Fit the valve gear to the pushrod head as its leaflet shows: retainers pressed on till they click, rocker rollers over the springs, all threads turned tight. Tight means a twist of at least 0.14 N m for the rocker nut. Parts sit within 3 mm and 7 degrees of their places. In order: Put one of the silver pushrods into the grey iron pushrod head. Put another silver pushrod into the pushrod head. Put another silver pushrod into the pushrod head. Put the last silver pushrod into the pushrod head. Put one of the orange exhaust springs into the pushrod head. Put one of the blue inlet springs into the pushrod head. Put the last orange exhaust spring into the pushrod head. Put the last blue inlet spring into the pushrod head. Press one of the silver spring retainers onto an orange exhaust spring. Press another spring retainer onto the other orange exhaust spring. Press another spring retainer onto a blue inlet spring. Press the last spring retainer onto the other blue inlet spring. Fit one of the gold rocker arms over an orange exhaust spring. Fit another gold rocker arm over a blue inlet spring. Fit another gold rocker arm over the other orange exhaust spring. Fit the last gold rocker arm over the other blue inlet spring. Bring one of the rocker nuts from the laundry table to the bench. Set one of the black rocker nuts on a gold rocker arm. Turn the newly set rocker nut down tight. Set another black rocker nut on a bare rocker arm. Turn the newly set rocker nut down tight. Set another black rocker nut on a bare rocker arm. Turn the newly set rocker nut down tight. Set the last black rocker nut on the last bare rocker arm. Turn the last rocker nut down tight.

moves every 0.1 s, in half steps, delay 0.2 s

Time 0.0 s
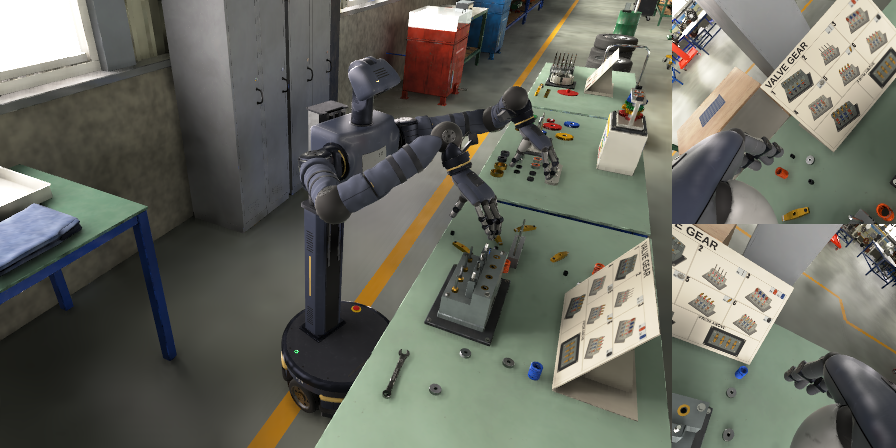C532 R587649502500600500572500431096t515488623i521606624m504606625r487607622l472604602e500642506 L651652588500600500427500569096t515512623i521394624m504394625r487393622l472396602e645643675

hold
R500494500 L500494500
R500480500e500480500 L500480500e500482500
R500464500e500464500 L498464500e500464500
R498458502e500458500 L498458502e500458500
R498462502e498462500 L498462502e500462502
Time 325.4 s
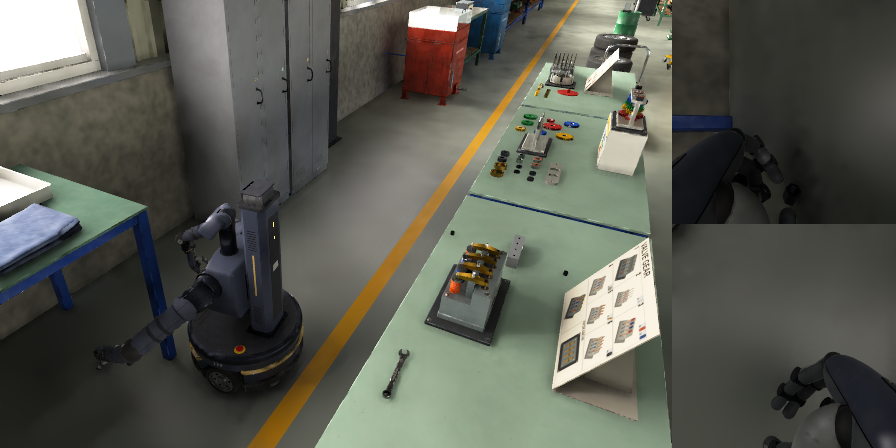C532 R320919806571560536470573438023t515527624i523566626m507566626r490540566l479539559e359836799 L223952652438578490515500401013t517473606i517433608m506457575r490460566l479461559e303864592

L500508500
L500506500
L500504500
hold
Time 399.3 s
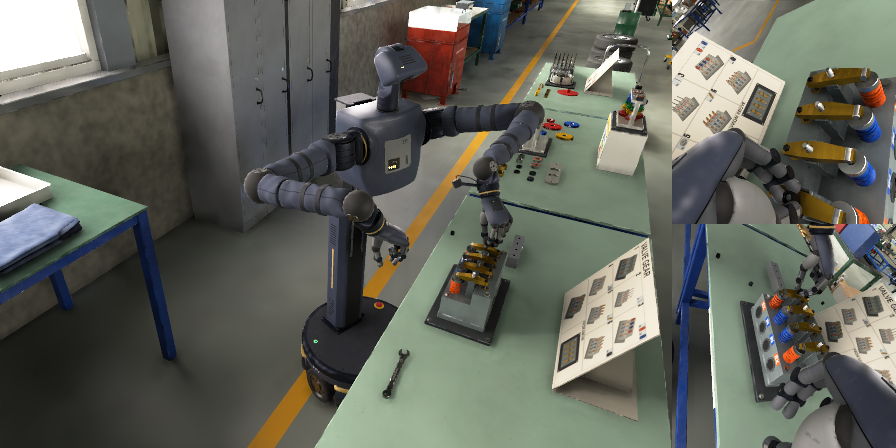C532 R536682505500600500590500543023t515527624i523566626m507566626r490540566l479539559e452645535 L618697553500600501478499598004t516462624i524442625m506444625r490460562l479460556e661626637

L500498498500566502500t499486495i498509496m500504498r500499497l500500498
L498498496498564502500t497487496i498509497m500502499l500499498e517554510
L498498498498564500500t495490497i498507498m501500500e514582498
L498498498500570500500t495488496i498507498r500499499l500499498e508594487
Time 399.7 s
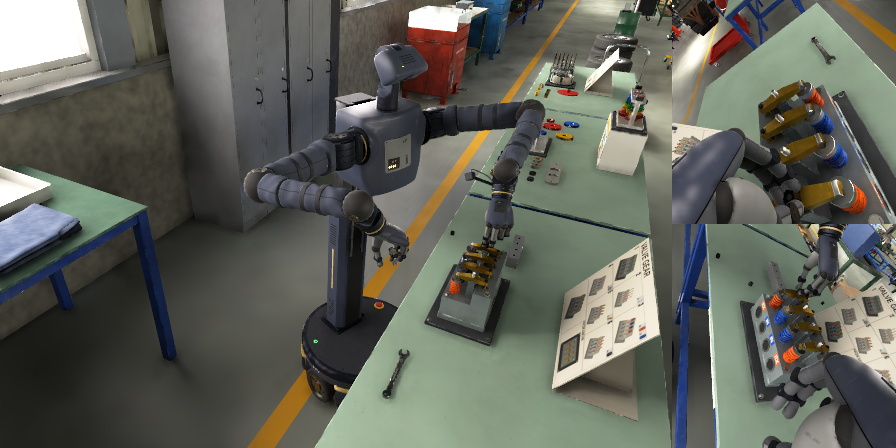C532 R536682504500600500590500543023t515527624i523566626m507566626r490540566l479539559e452645535 L618697553500600501533499594004t518463624i524442626m506446624r490460559l479460554e664627642

L498500498500580500500t496486494i498509496m500501499
L498500500500586500500t500490497i499509497m499500500r499499499l500499499
L498500498500588500500t500488496m500501500r499499499
L498500498500590500500t500487496i498509497m500501500
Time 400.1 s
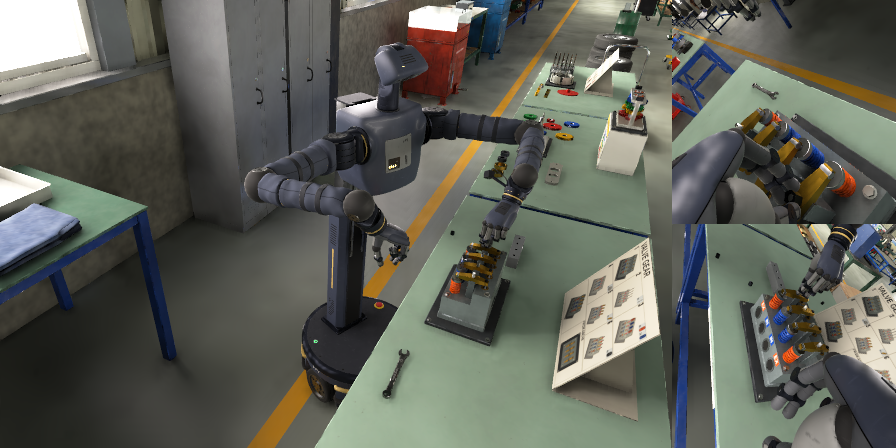C532 R536682505500600500590500543023t515527624i523566626m507566626r490540566l479539559e452644535 L618697552500600500577500564005t514463624i523441626m507445624r490459557l478459551e665645640

L496500498500590500500t499485494i498510496m500502499r500499499e455504424
L496500498500568498500m500500499
L496498500500532498500m500499500
Lt502485495i497512496
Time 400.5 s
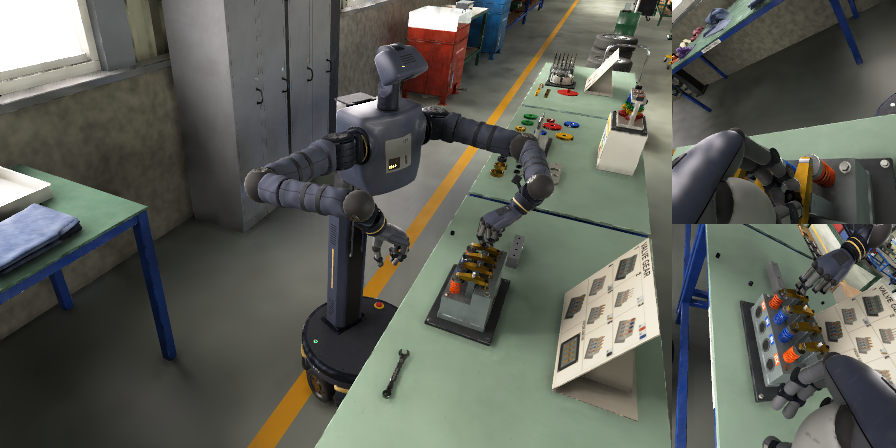C532 R536682504500600500590500543023t515527624i523566626m507566626r490540566l479539559e452645535 L618697552499600499600501496002t514462624i524441626m506448623r490458556l478458551e656650623

L500500504500502498500
hold
hold
Lt501492498i499506498
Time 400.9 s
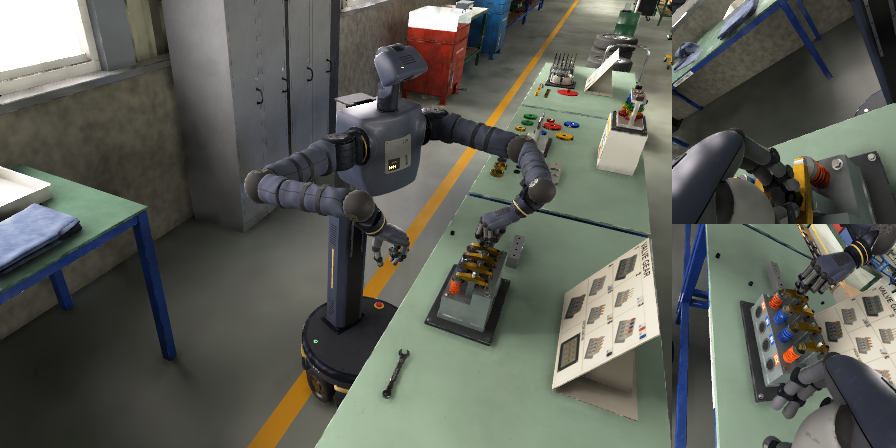C532 R536682505500600500590500543023t515527624i523566626m507566626r490540566l479539559e452645535 L618697552499600499599501488003t513462624i523441626m506446623r490457556l478458551e655650622

Lt500499500i501500500
Lt500501500i500498500m500498500
Lt500502499i500497500m500497500
Lt500503499i499496500m500496500
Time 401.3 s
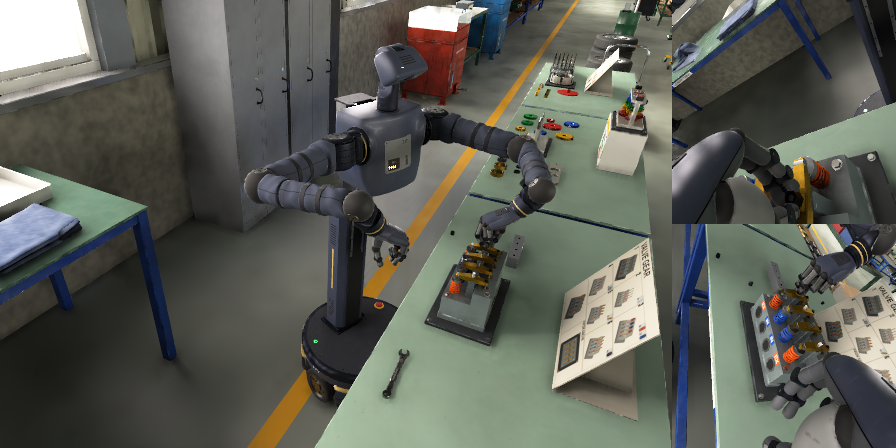C532 R536682504500600500590500543023t515527624i523566626m507566626r490540566l479539559e452645535 L618697552499600499599501488004t513463624i523441626m506446623r490457556l478458551e655650622

Lt501505500i500496500m500494501r500501502l500501501
L502498500t502505500m500494501r500503503l501503503
Lr500502506l500501504
Lm501497501r500501504l500501503
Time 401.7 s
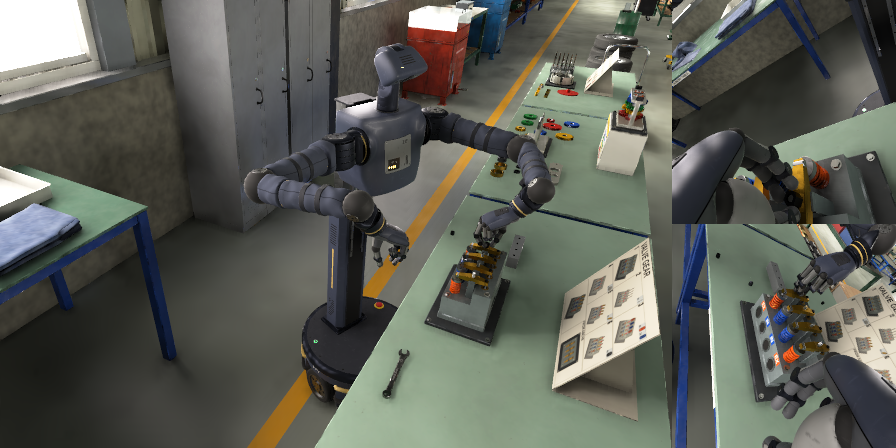C532 R536682505500600500590500543023t515527624i523566626m507566626r490540566l479539559e452645535 L618697552500600499599500488014t513468624i523437626m506441624r490458557l478459551e655650622

Lr500500503l500499504
Lr500500502l501501505
Lt501500501r500500502
L500500502500478500500r500500502
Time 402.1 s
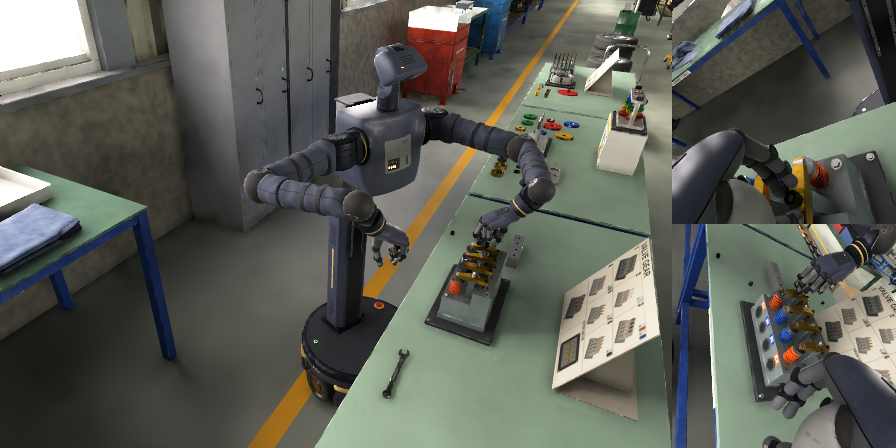C532 R536682504500600500590500543023t515527624i523566626m507566626r490540566l479539559e452645535 L618697552500600499599500488018t514470624i523436626m506437625r490460561l478460555e655650622

L500500502500440500500r500500502
L502500502500416500500r500500502
L502500504500410500500r500500502e540478569
L500500504500410500500
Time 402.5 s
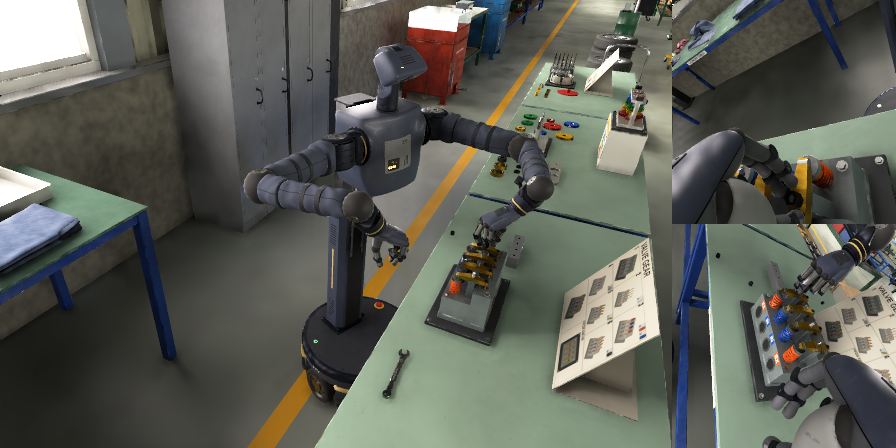C532 R536682504500600500590500543023t515527624i523566626m507566626r490540566l479539559e452645535 L618697552500600500600500510019t515470625i523436626m507437625r490460564l479461559e659650627

L500498502498414500500e522454553
L498500500498420500500e512440538
L498498500500426502500
L500498502500430502500
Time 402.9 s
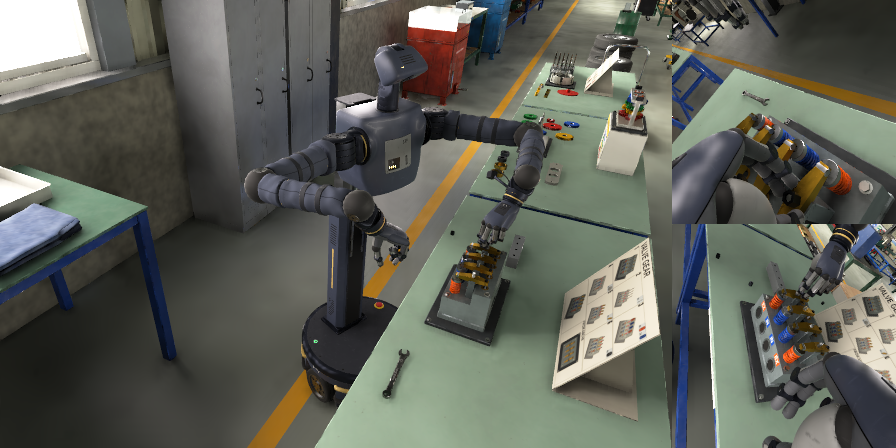C532 R536682505500600500590500543023t515527624i523566626m507566626r490540566l479539559e452645535 L618697552501600500572499570019t515470625i523436626m507437625r490460566l479461559e666643640

L500500502498446500500
L498498500498474500500
L500500500
hold
